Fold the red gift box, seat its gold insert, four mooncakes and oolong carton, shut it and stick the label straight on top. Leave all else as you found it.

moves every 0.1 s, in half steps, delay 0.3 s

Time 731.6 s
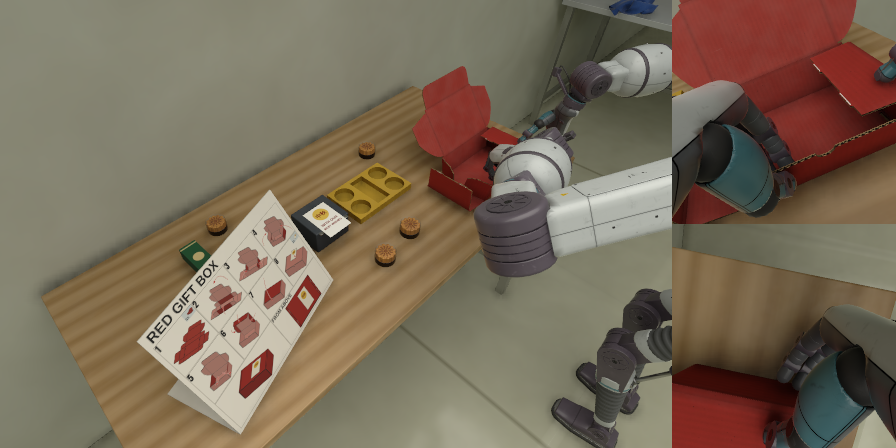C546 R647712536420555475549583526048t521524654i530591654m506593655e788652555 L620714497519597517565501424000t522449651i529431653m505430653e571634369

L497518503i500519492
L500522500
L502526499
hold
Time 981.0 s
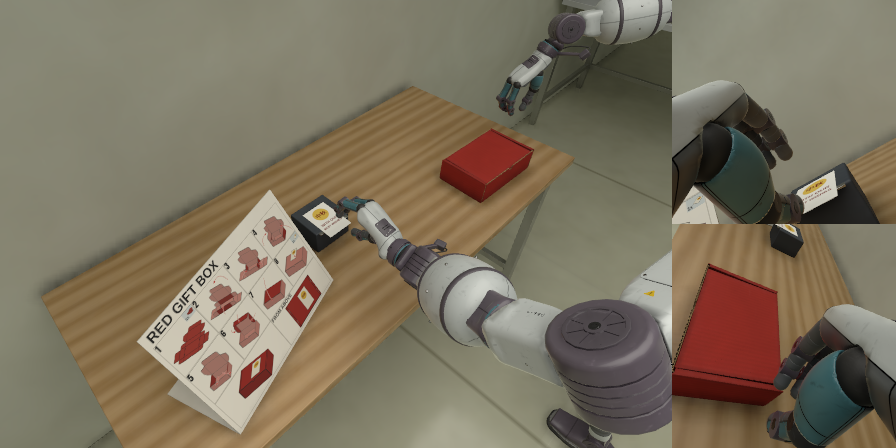C546 R639689555500600500406500466026t521535653i530581655m505581654e773613556 L504696438446562557542579455040t521472653i530412655m506411654e577621306

L481570522
L477540523
L481520524
L484508520t500499500i500502500m500501500
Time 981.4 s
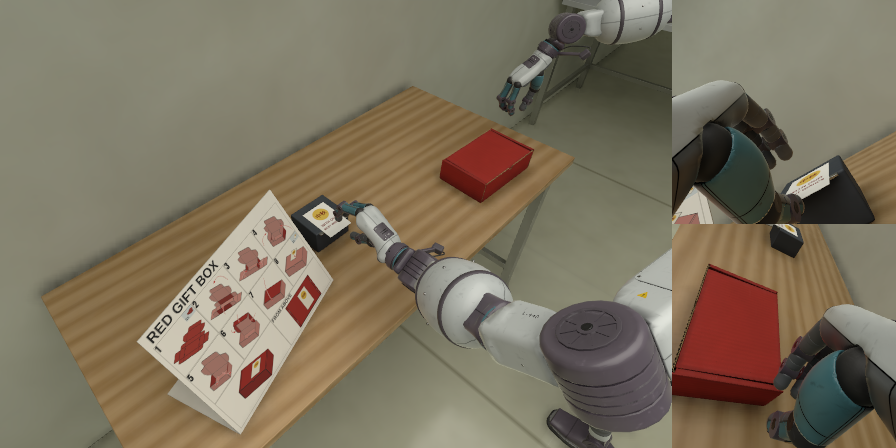C546 R639689555500600500406500466026t521535653i530581655m505581654e773613556 L503703440446562558542579455040t521472653i530412655m506411654e576626309

L487504515t501498500e493508517
L490504507t501493499i500505499m500502500
Lt500499500i500501500m501500500
L499502502t500501500i500499500m500501500
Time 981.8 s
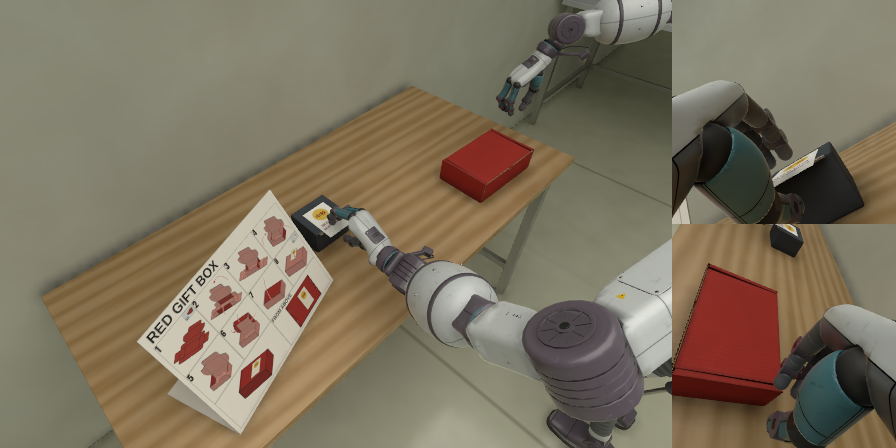C546 R639689555500600500406500466026t521535653i530581655m505581654e773613556 L499708445446561558542579455039t521472653i530413655m506412654e575634315

hold
R502500501 Lt500499500i500501500m500503500
Lt500496500i500503500m500501500
Lt500500501i500501500
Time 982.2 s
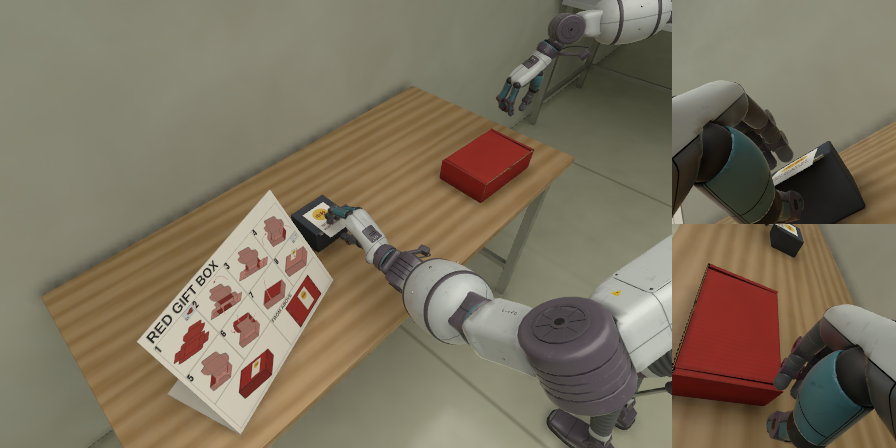C546 R639689555500600500406500466026t521535653i530581655m505581654e773613556 L497709446446562558542579455036t521470653i530414654m506413654e575634316

Lt500498500i500501500m500501500
Lt501492498i500505499m500504499
Lt500497500i500503500m500503500
Lt500498500i500501500m500501500
Lt500491498i500505499m500502499
